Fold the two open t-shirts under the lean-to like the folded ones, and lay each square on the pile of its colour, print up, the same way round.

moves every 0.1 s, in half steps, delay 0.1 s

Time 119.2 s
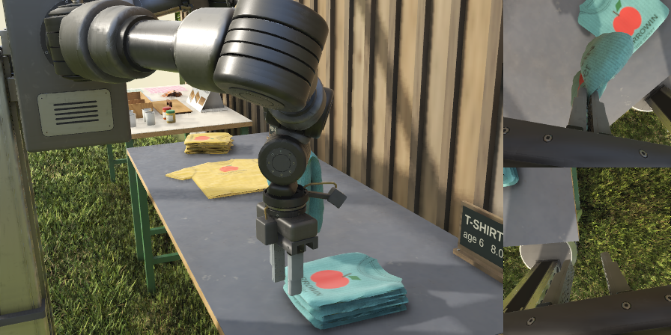C517 R507608439500600500543500410040e503510389 L522582560515598508428517433004e482487605

B500500430
R499500503 B500500435
B500500440
L500500504 B500500446
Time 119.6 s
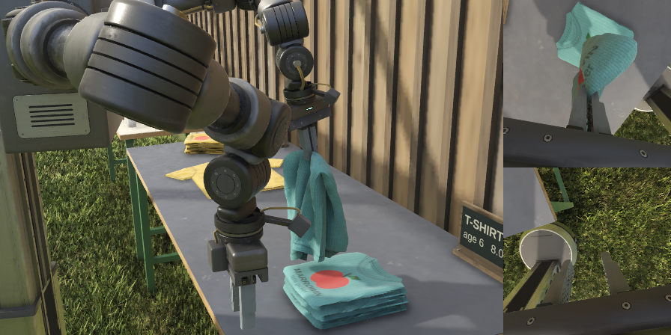C517 R488608417500600500522500403040e469510367 L530582531517598504415517450004e503487581

R501498502 B500500452
B500500459
L499500503 B500500466
B500500474
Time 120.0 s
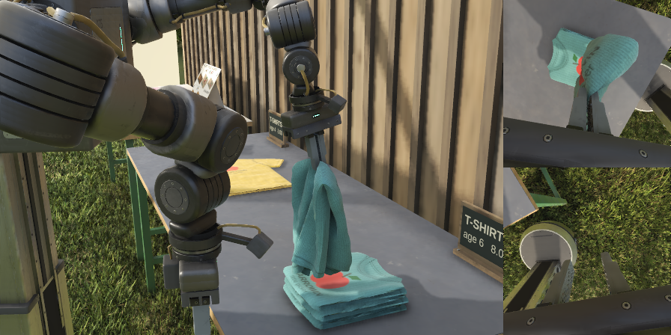C517 R477608408500600500511500401040e454510361 L531582517517598502410517460004e509487570

B500500480
R502500504 B500500488
L500498504
hold
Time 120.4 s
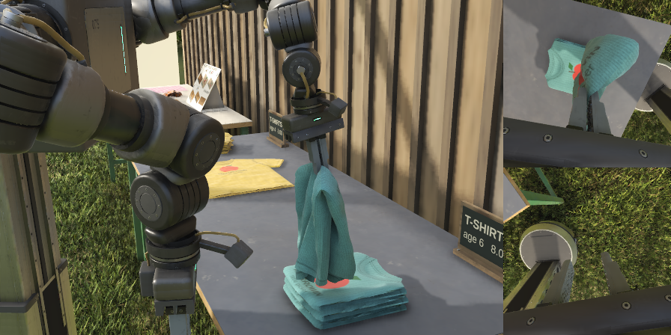C517 R472608404500600500506500400040e445510357 L531582510517598502408517465004e512487563

R501498502
hold
hold
hold
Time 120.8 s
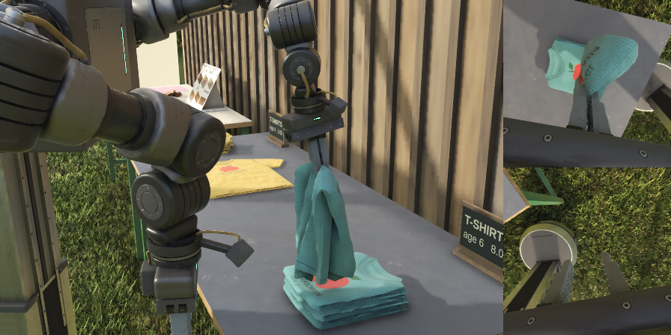C517 R472607404500600500506500400040e445510358 L531582511517598501408517465004e512487564

hold
hold
hold
hold
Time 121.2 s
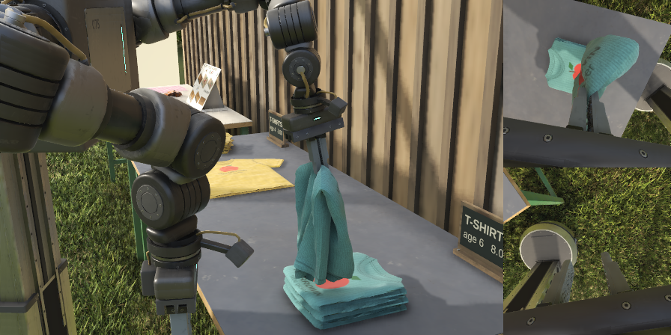C517 R472607404500600500506500400040e445510358 L531582511517598502408517465004e512487564

hold
hold
hold
hold
hold
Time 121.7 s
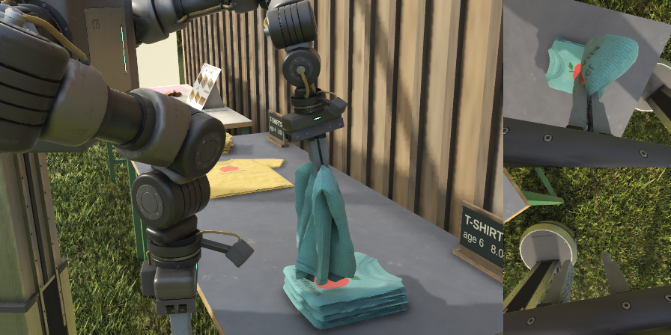C517 R472607404500600500506500400040e445510358 L531582511517598502408517465004e512487564

hold
hold
L526496520502500499500
L551492537504500498500
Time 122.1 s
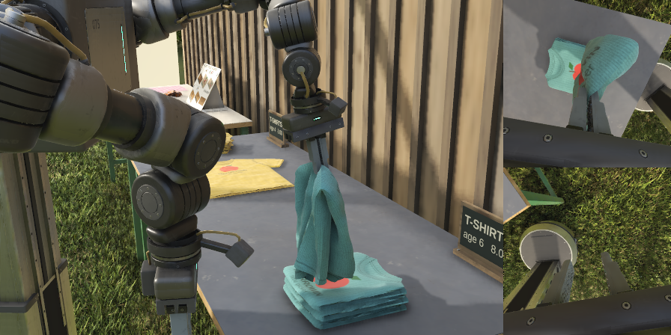C517 R472607404500600500506500400040e445510358 L533581512518598502408517465004e512487564

L564490549504500498500
L564492549504498498500
L563494547504498498500
L560494544506500498500
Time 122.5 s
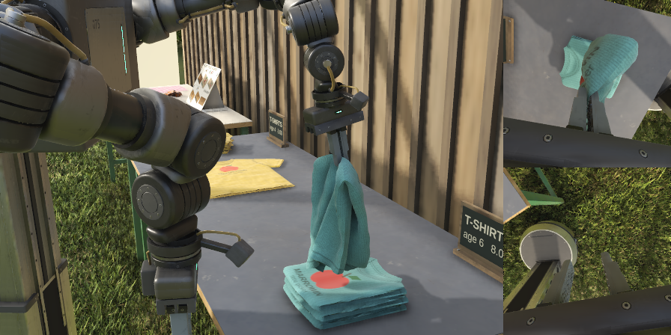C517 R472607404500600500506500400040e445510358 L546580522518598505408518464004e513487569

L558496540
L561496541505500496500
L566498544e501502502
L571500544502500495500e501504497
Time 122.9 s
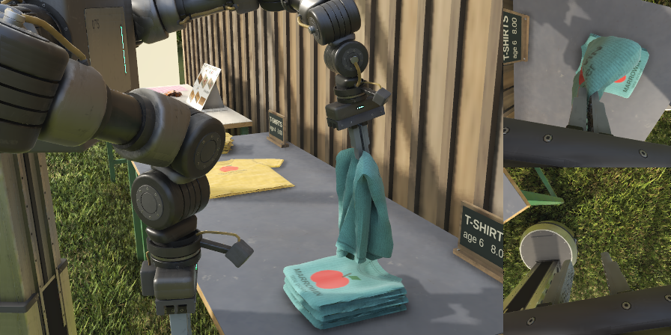C517 R472607404500600500506500400040e445510358 L559580530520598508409521465004e513488571

L575502544502500495500
L575502544502500495500
L572502541502500495500
L564504538502500495500
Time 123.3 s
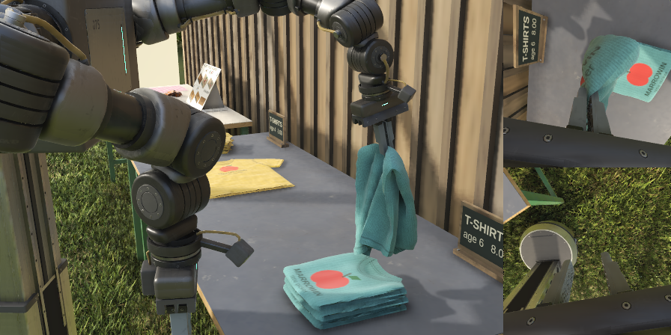C517 R472607404500600500506500400040e445510358 L574580539522597509409524465004e514491569

L547506530501500493500e506526493
L532508519501500493500e504524500
L515514511502500495500
L502518506
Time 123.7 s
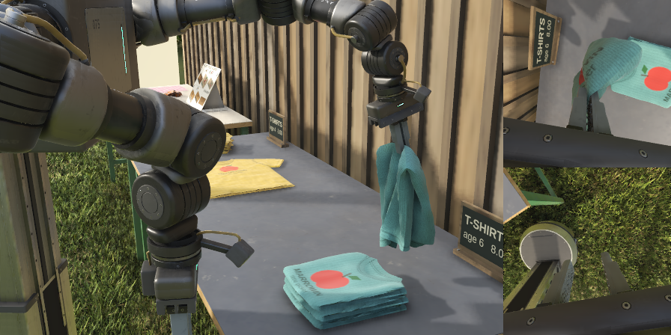C517 R472607404500600500506500400040e445510358 L582582543526596510410527465004e514495568

L496522502501500497500
L493524499501500497500
L487524495501500497500
L475522491501502497500
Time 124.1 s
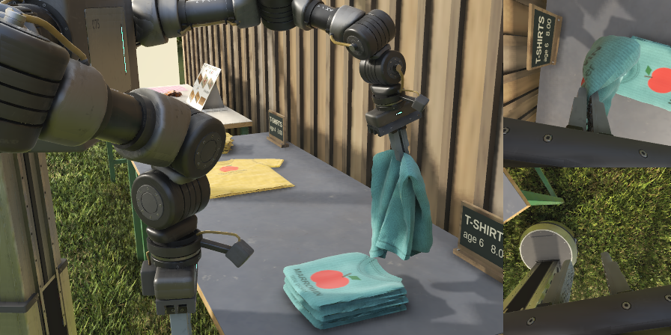C517 R472607404500600500506500400040e445510358 L581586543527596511411529465004e515498569

L461520486
L452522484501500497500
L446532480501500497500
L442544477501500497500
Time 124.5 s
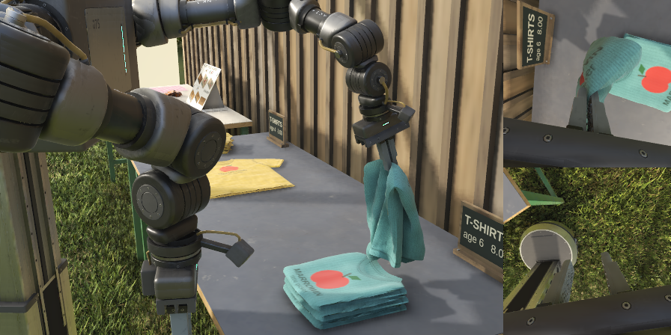C517 R472607404500600500506500400040e445510358 L572592540529595511411531466004e515500573

L438554476502500495500
L435560475502500495500e502530495
L433562476502500495500e502534488
L433564476502500495500e501534478
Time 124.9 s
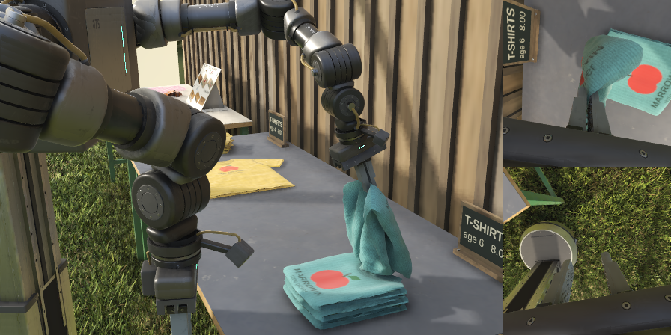C517 R472607404500600500506500400040e445510358 L559604535533594513413535466004e516506573

L433564476503500492500e500542474
L435564475503500492500e497550467
L435564475503500492500e496550465
L438560476503500492500
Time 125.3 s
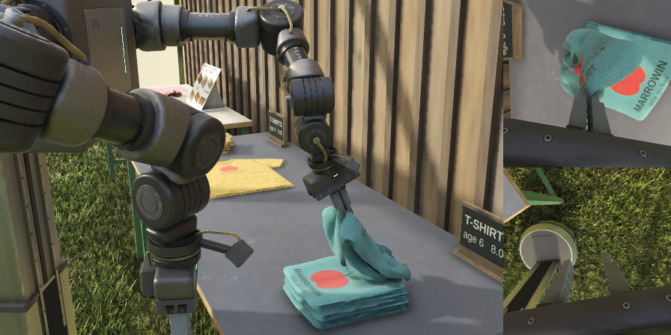C517 R472607404500600500506500400040e445510358 L545617530538592515415540467004e515515567

L436558477503502492500
L438554476503502492500
L440552477505500491500
L442548477504500490500
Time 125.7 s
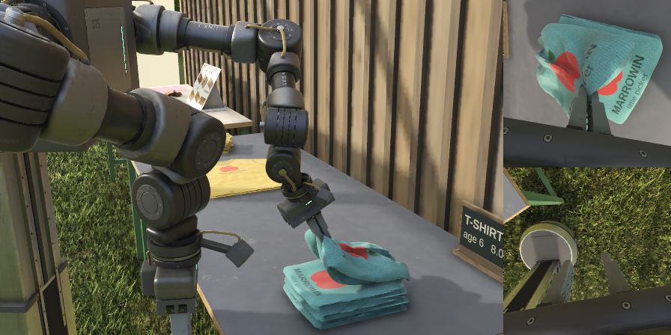C517 R472607404500600500506500400040e445510358 L534628526542589516417545468004e514523560

L443542479504500490500
L446536481502500490500e476542447
L451532482503500492500
L455524482503500492500
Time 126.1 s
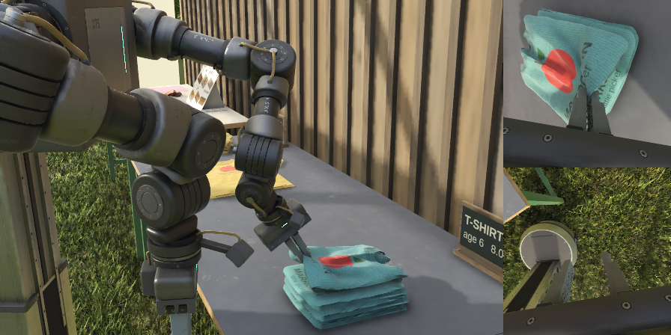C517 R472607404500600500506500400040e445510358 L523636522548586518420552469004e509533550

L459518485503500492500
L463514485502500495500
L479508492503500497500
hold
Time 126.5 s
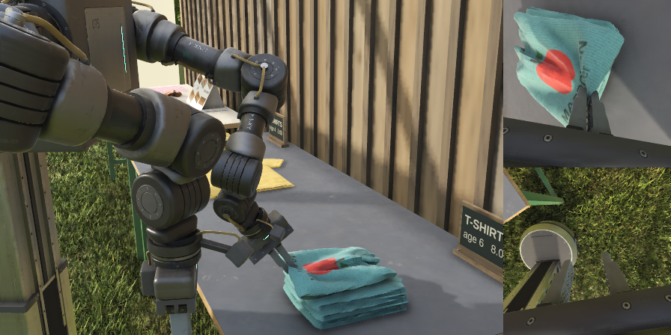C517 R472607404500600500506500400040e445510358 L515640518552583520422556470004e503541540

hold
hold
hold
hold
